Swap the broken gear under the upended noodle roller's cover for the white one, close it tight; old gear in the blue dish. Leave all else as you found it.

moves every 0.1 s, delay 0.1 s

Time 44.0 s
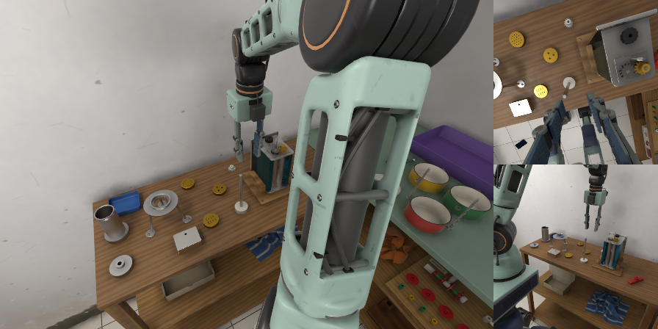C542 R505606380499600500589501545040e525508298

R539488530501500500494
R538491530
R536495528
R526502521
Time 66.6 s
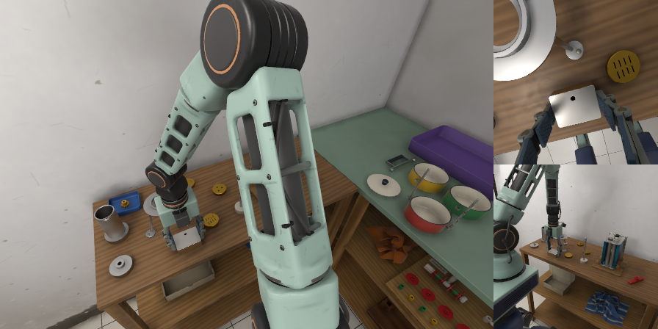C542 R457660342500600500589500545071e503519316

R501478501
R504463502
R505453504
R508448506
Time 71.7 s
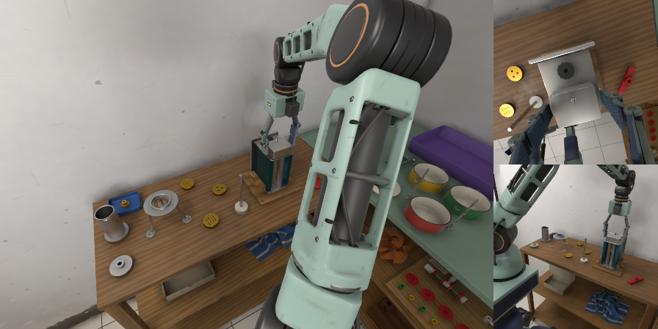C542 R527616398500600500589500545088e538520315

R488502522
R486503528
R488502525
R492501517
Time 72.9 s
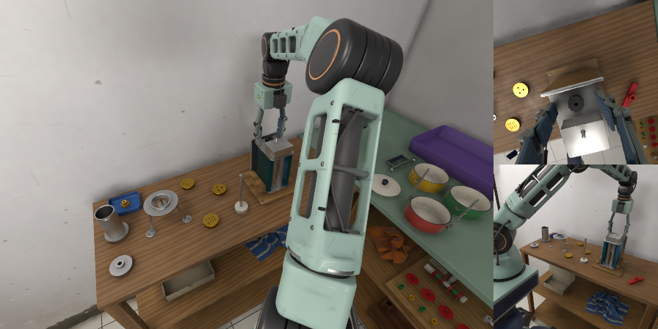C542 R521616411500600500589500545063e536528326

hold
hold
hold
hold
R500500500500500500496
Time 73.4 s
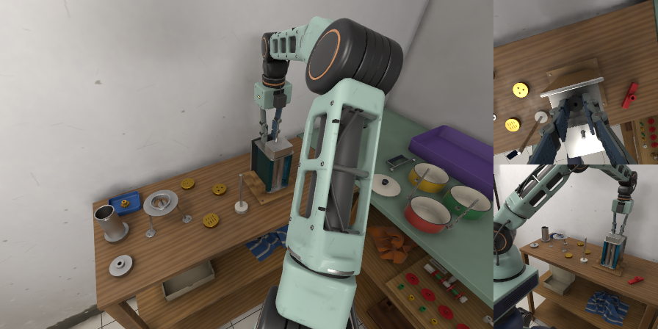C542 R521616411500600500589500545025e536528326

hold
hold
R500493500
R500484500500497500500
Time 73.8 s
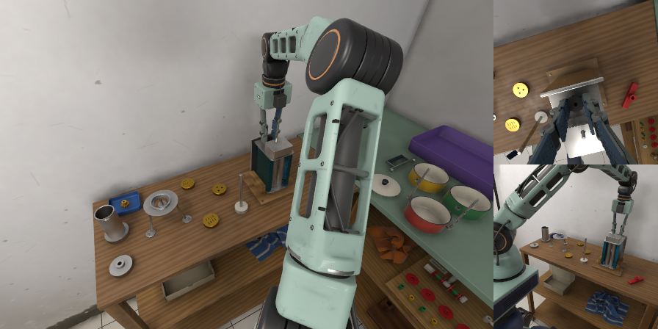C542 R521616411500600500589500545025e535528326

R500475500500486500500
R501471499500474500500
R504475494500471500500
R507483487500473500500
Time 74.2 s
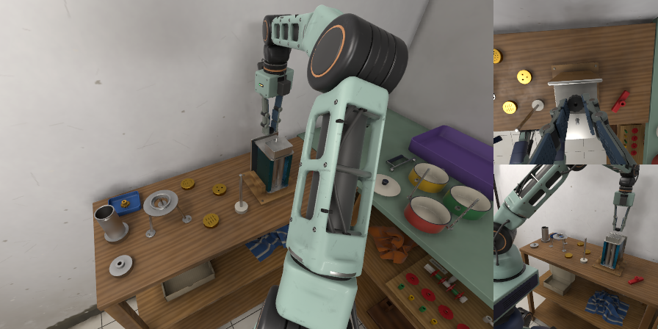C542 R521605410500600500571500570025e536526323

R510492481500472499500
R512499478500472499500
R509505484499479500500
R505508492499487500500
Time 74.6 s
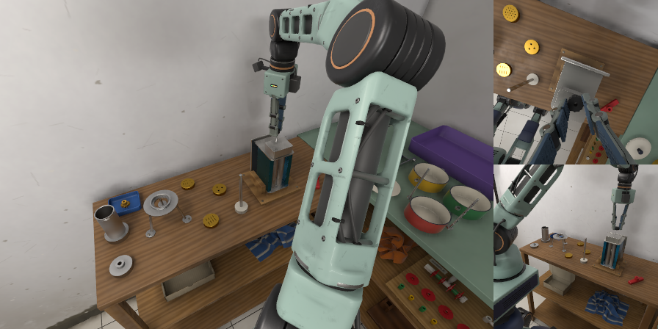C542 R525603403500600500543499590025e539522317

R501507498
R500502500500499500500
R500500500
hold
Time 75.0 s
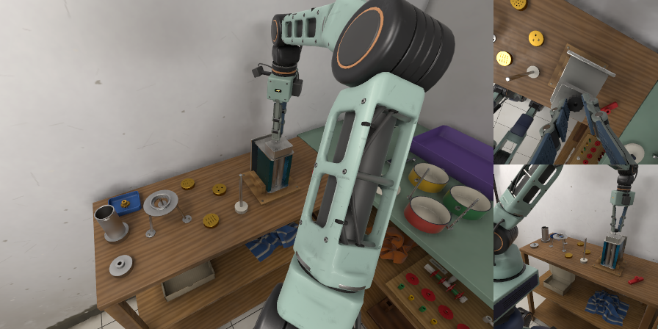C542 R526605402500600500536500593025e541521316

hold
R499500500
R499501501
R499503501
R500504500
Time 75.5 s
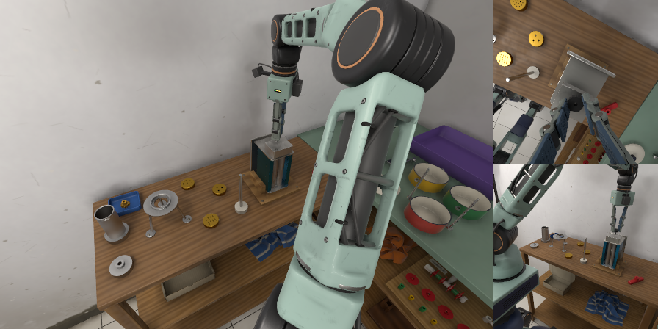C542 R526605402500600500536500593025e541521316

R500504500e505502500
R500504500
R500504500
R500505500
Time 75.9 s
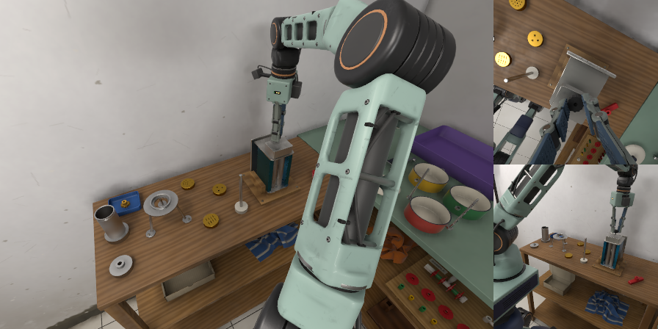C542 R526607402500600500536500593025e542522317

R500504500
R500504500
hold
hold
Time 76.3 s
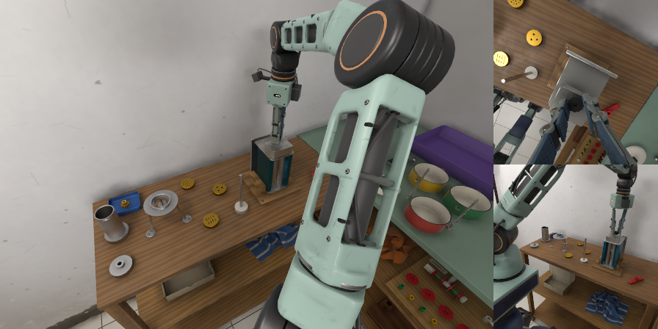C542 R526608402500600500536500593025e542523317

R500501500500508501500
R500501500500518501500
R499501500500533500500
R499501500500546500500
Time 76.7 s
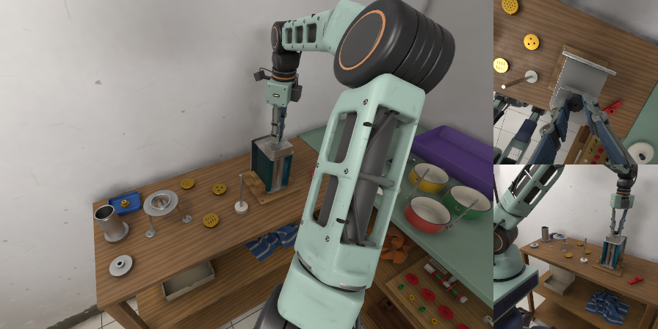C542 R526608402500600500553500585025e540522317

R499501499500551500500
R499501499500552500500
R499501500500552501500
R499501500500552501500e492498500
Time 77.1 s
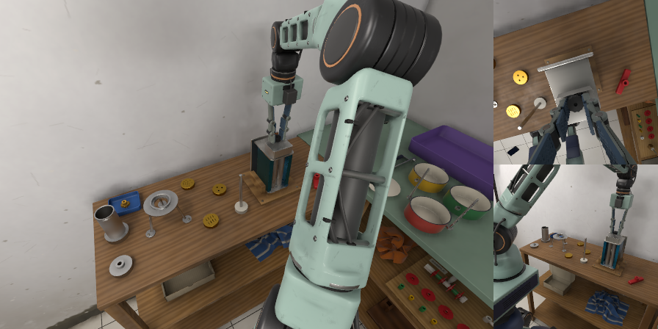C542 R526609402500600500594500535025e536520316

R499501500500552501500
R499501500500552501500
R499501500500552501500
R498501500500552501500
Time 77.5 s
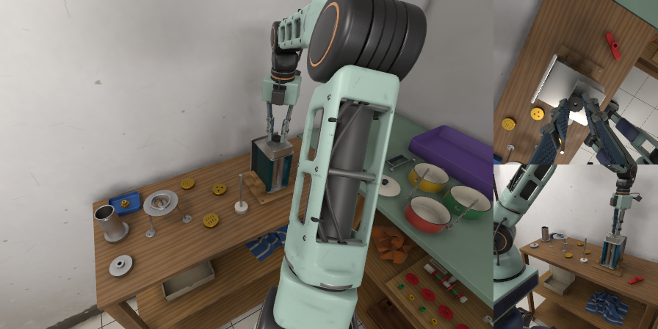C542 R526609402500600500591500459025e531519316

R499501500500552501500
R499501500500552501500
R499501500500552501500e494499500
R499501500500553501500
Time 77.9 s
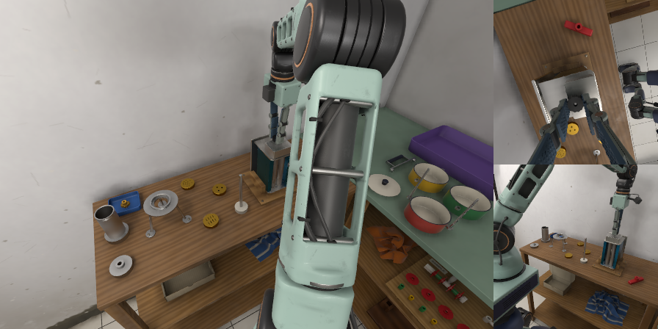C542 R525609402500600500536500407025e526518316

R499501500500552501500
R498501500500552501500
R499501500500552501500
R499501500500553501500
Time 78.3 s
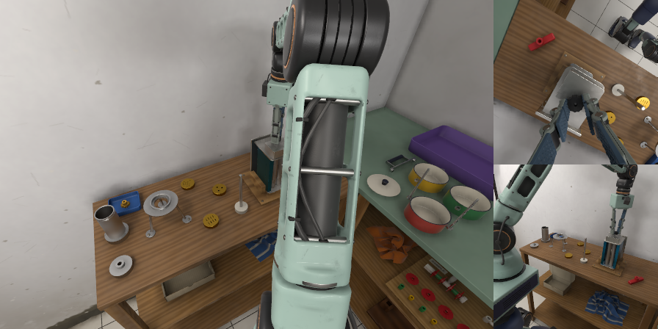C542 R525609402500600500461500408025e523518316

R499501500500553500500
R499501500500549500500e494501501
R499501500500530501500
R499501500500511501500
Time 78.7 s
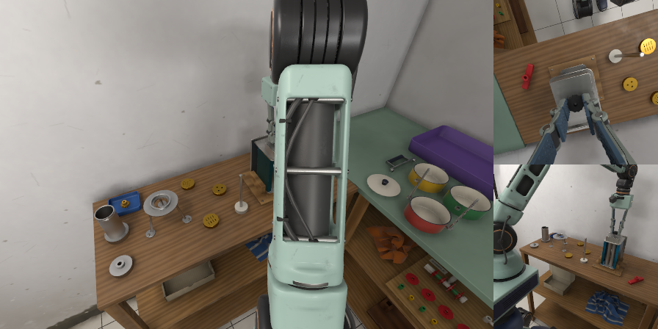C542 R526609402500600500408500462025e519518316

hold
hold
R498501500500495500511
R498501500500488500500
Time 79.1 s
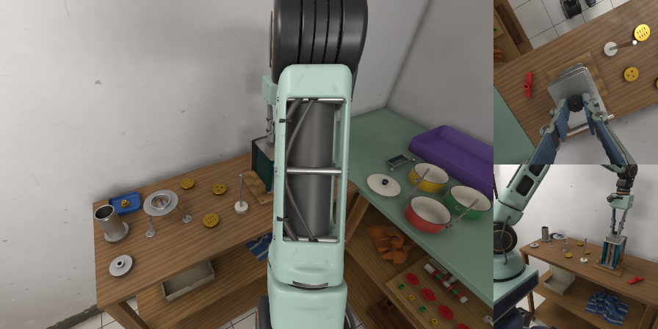C542 R526608402500600500404500471025e519518316

R499500500500471500500
R502500500500454500500
R502500500500445500500
R500500500500444500500
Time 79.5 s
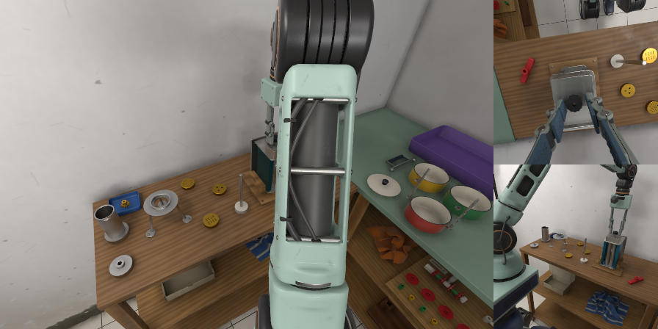C542 R525609402500600500424500435037e521518316

R500500500500444499500
R500500500500445499500
R500500500500444500500e514501500
R501500500500444500500
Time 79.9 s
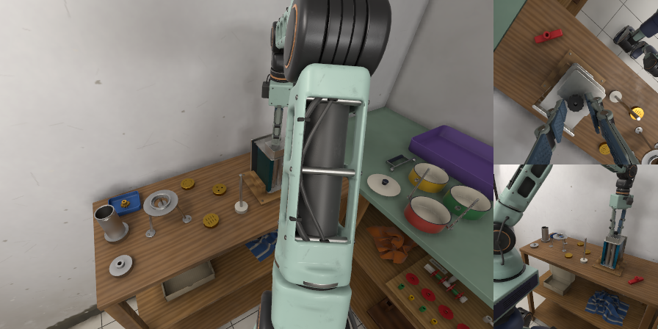C542 R525609402500600500497500400037e524518316

R501500500500444500500
R499500500500443499500
R500500500500444499500
R501500500500444500500
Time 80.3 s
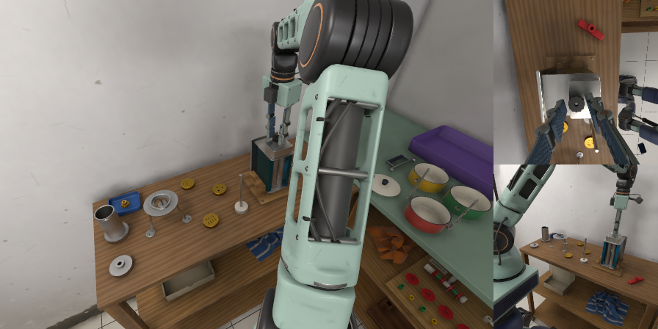C542 R525609402500600500572500431037e529519316

R500500500500444500500e515503500
R500500500500444500500
R500500500500444499500
R500500500500444499500
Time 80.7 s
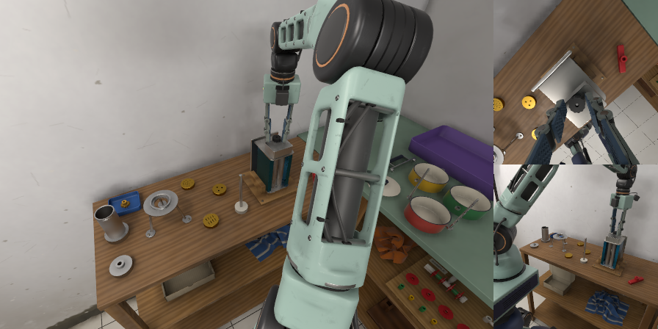C542 R525609402500600500599500517037e536520316

R500500500500444500500
R501500500500445500500
R500500500500444500500e515506501
R500500499500444499500
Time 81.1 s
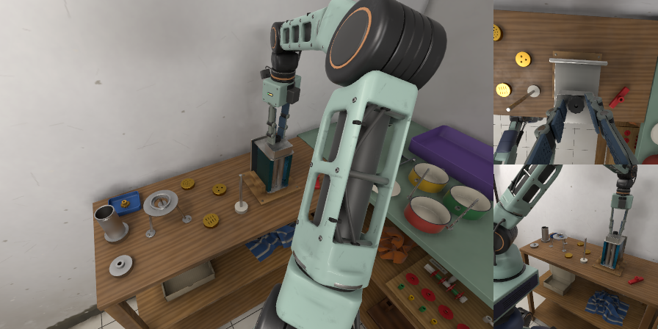C542 R525609402500600500562500578037e539521317

R501500500500443499500
R500500500500444500500
R500500500500445500500e515508502
R500501500500445500500
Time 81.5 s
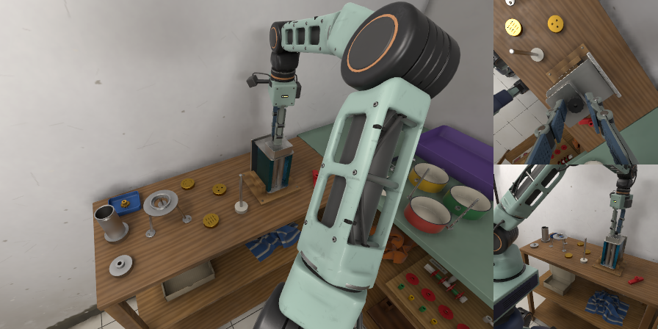C542 R526609402500600500473500596037e547525317

R500500500500444500500
R500500500500449499485
R500500500500471499500
R500500500500498500500
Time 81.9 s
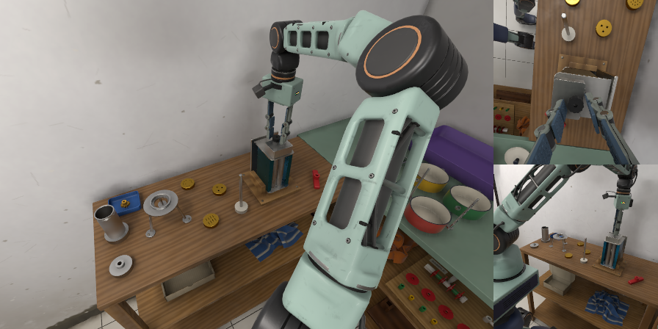C542 R525609402500600500418500557034e551527318

R500500500500527501500e497496498
R500500500500547501500
R499500500500555500500
R499500500500556500500
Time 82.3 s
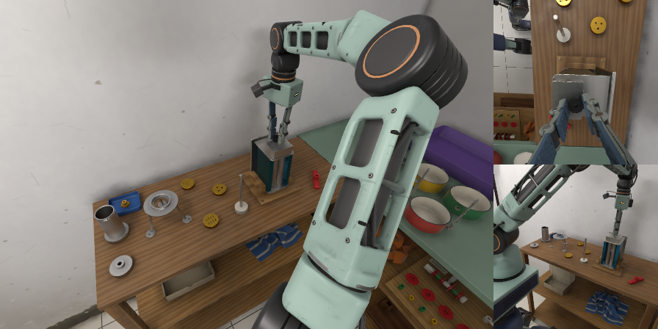C542 R526609402499600500437500578026e549526318

R499500500500556500500e487493497
R499500500500556500500
R500500500500556500500
R499500500500556500500
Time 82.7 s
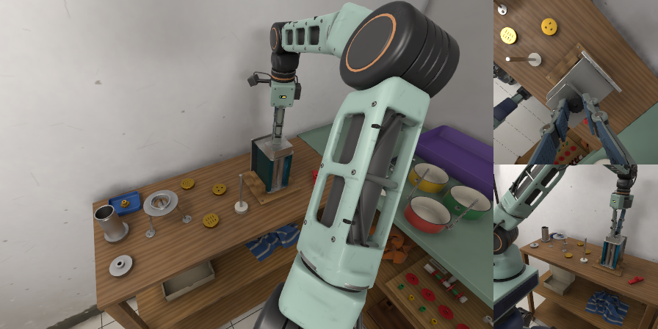C542 R525609402500600500515500599025e543523317

R499500500500556501500
R499500500500555501500e490496499
R499500500500556501500
R499500500500556501500
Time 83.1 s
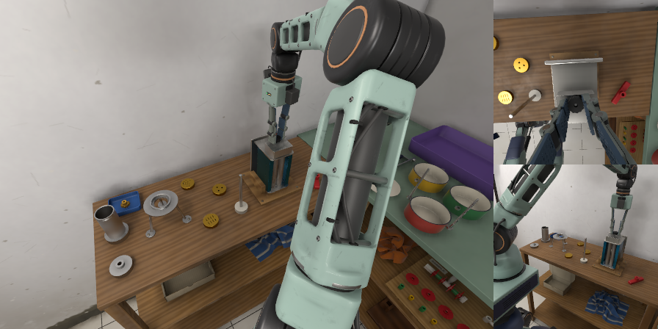C542 R526609402500600500584500555025e537521316

R499500500500556501500
R499500500500557501500
R499500500500555501500e492499500
R499500500500555501500
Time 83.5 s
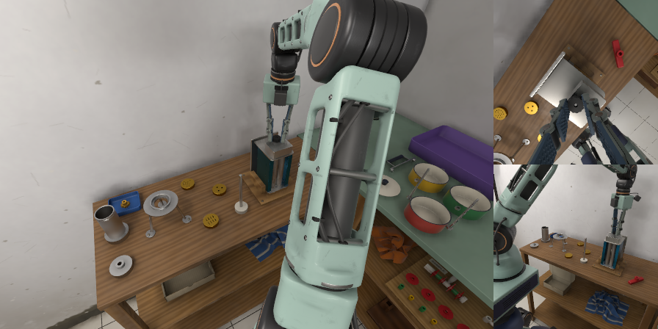C542 R526609402501600500594499465025e531519316

R499500500500556501500
R499500500500556501500
R499500500501556501500
R499500500501556501500
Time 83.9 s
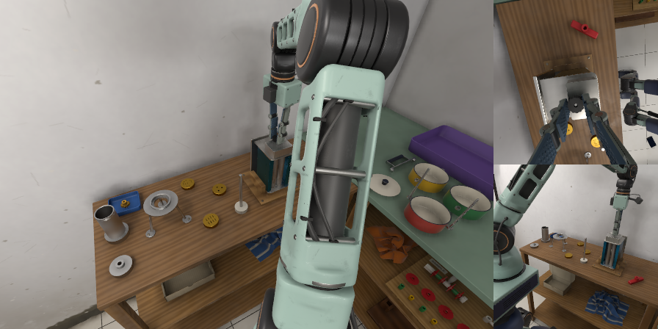C542 R526609402500600499546499411025e527519316

R499500500500556501500
R498500500500555501500e493499500
R498500500500556500500
R498500500500556500500
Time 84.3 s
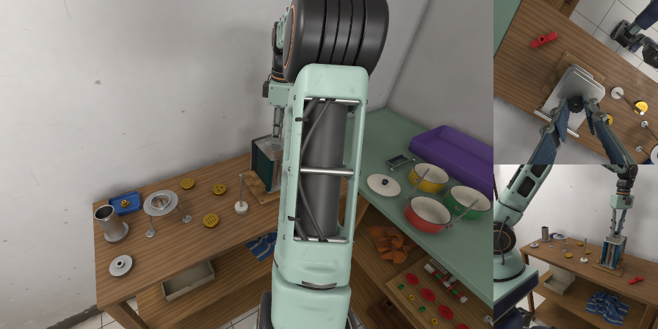C542 R526609402500600500466500406025e523518316

R499500500500555501500
R499500500500551501500
R499500500500534500500
R499500500500513500500
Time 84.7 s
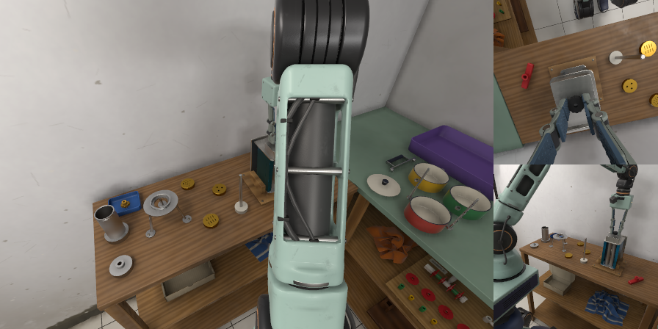C542 R526609402500600500408500460025e519518316

hold
hold
R499500500500495500511
R499500500500488500500
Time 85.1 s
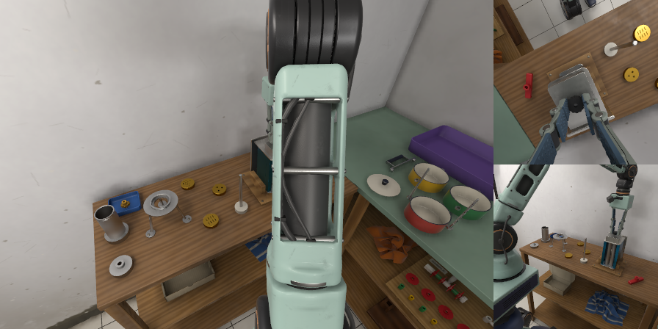C542 R526609402500600500404500471025e518518316

R499500500500471500500
R501501500500454500500e513500500
R501501500500446500500
R501500500500444500500
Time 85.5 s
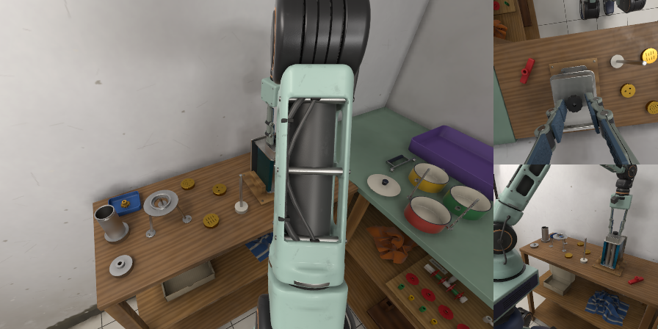C542 R525609402500600500424500435037e520518316

R500500500500444500500
R500500500500443499500
R500500500500444499500
R500500500500444500500
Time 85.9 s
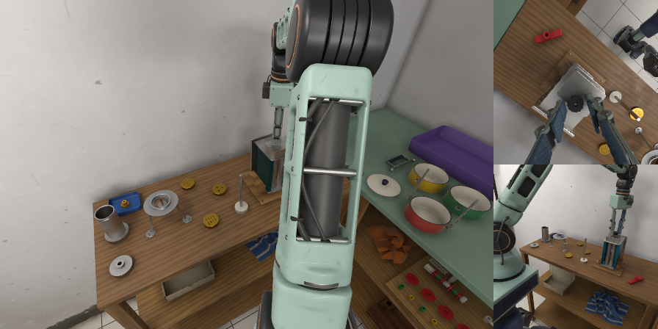C542 R525609402500600500497500400037e525518316

R501500500500445500500e514502500
R501500500500444500500
R500500500500444500500
R500500500500445499500
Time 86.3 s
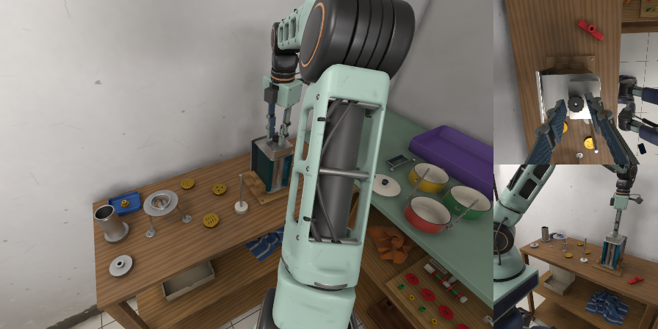C542 R526609402500600500572500431037e530519316

R500500500500444499500
R500500500500444500500e514503501
R501500500500445500500
R501500500500444500500
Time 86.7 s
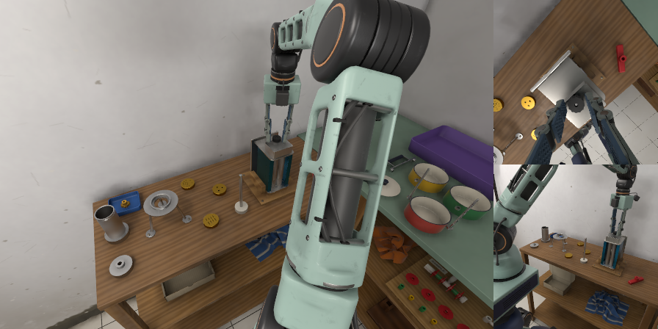C542 R525609402500600500600500506037e534520316

R499500500500443499500
R500500500500444499500
R500500500500444500500e515506501
R500500500500445500500
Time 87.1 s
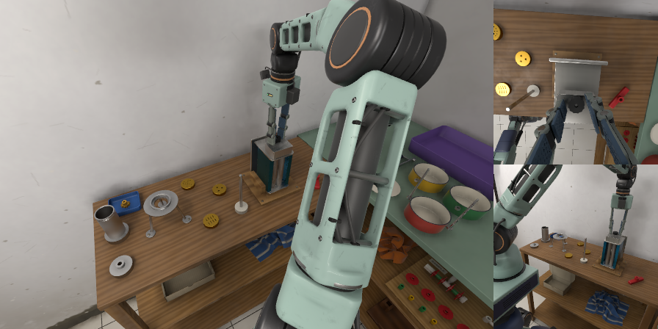C542 R526609402500600500562500579037e539521317

R501500500500444500500
R500500500500445499500
R500500500500445499500e515508502
R500501500500444500500
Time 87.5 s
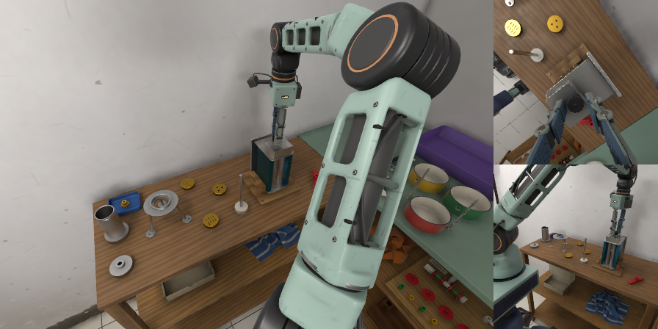C542 R526609402500600500484500599037e545524317

R501501500500444500500
R500500500500448500485
R499500499500471500500
R500500500500499500500
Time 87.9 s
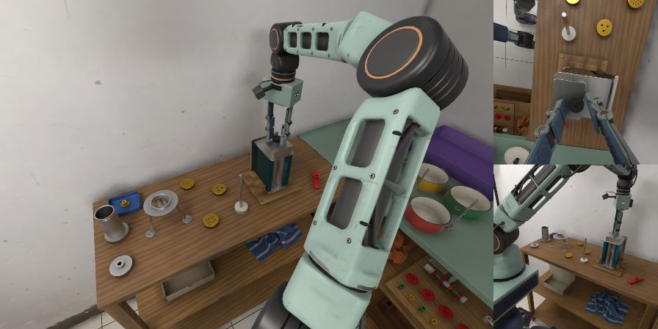C542 R526609402500600500417500556036e551528318

R500500500500527500500
R500500500500546500500
R500500500500555500500e488493497
R500500500500556500500
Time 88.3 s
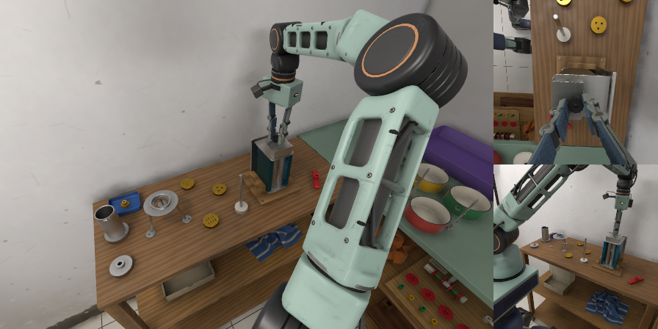C542 R526609402500600500437500578026e549526318

R500500500500556500500
R500500500500557500500
R500500500500557500500
R500500500500556501500
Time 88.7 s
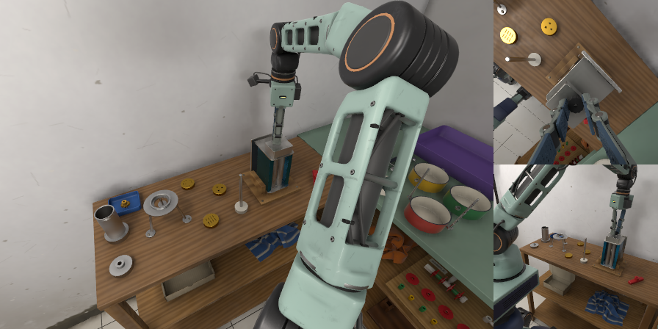C542 R526609402500600500516500599026e543523317

R500500500500556501500e490496499
R500500500500556500500
R500500500499556500500
R500500500500555501500
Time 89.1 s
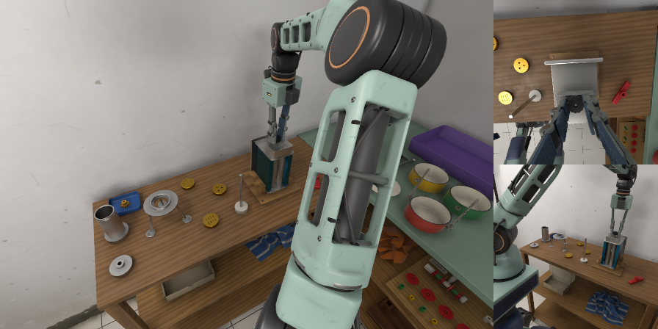C542 R526609402500600500584500554026e537521316

R500500500500555501500
R499500500500556500500e491497499
R499500500500556500500
R499500500500556501500
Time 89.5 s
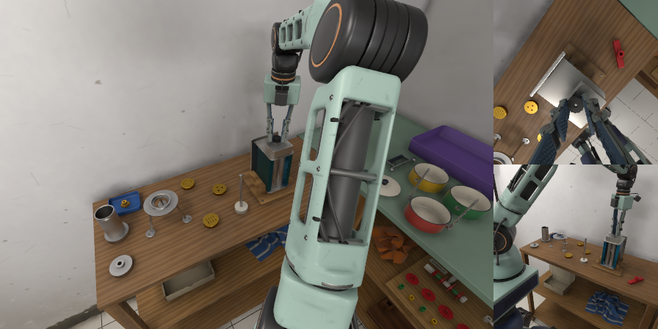C542 R526609402500600500597500475025e532519316

R499500500500555501500
R499500500500556501500
R499500500500557501500
R499500500500556501500
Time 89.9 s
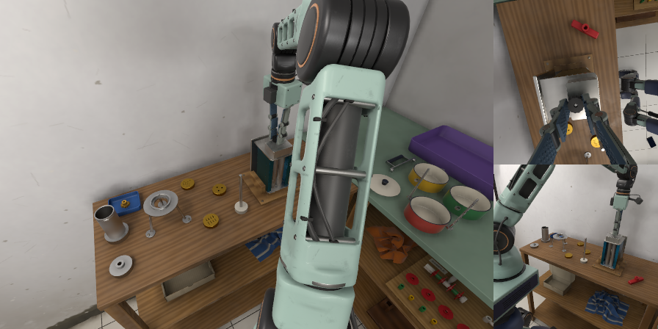C542 R526609402500600500546500411025e527519316

R499500500500555500500e492499499
R499500500500556500500
R499500500500556501500
R499500500500556501500
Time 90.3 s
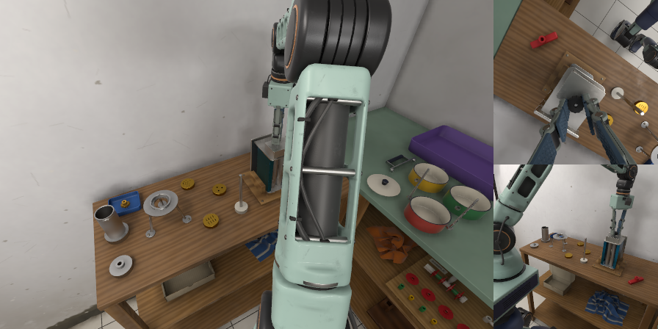C542 R526609402500600500465500406025e523518316

R499500500500556500500
R499500500500552500500
R499500500500532501500
hold
